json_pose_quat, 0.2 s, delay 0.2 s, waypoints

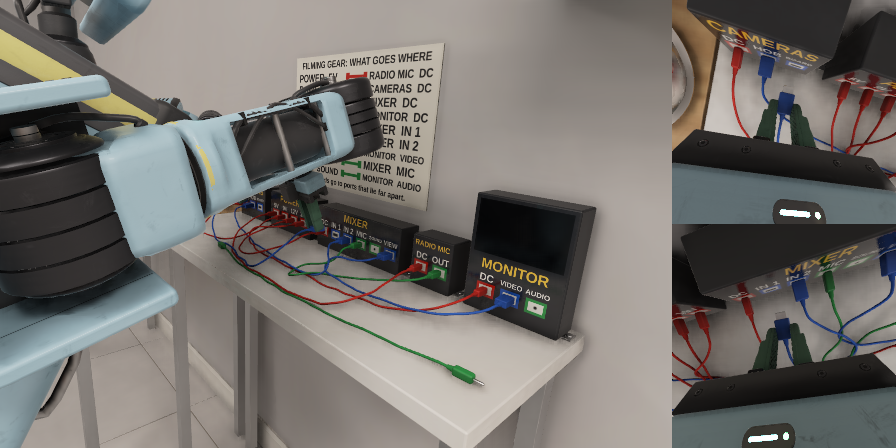R 582 80 77, 37 -3 -93, -6 -100 1, 19. L 586 423 74, 38 2 -92, 5 -100 0, 19. Base. Camera 20 -603 309, 65 71 -25, 75 -66 5
{"right": {"position": [0.582, 0.080, 0.077], "rotation": [0.011, 0.981, -0.031, 0.190], "gripper": 0.019}, "left": {"position": [0.586, 0.423, 0.074], "rotation": [0.006, -0.981, -0.025, -0.194], "gripper": 0.019}, "base": [0.000, 0.000, 0.000]}

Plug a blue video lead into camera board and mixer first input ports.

{"right": {"position": [0.590, 0.089, 0.047], "rotation": [0.006, 0.982, -0.010, 0.190], "gripper": 0.000}, "left": {"position": [0.593, 0.421, 0.045], "rotation": [0.002, -0.981, -0.003, -0.194], "gripper": 0.000}, "base": [0.000, 0.000, 0.001]}
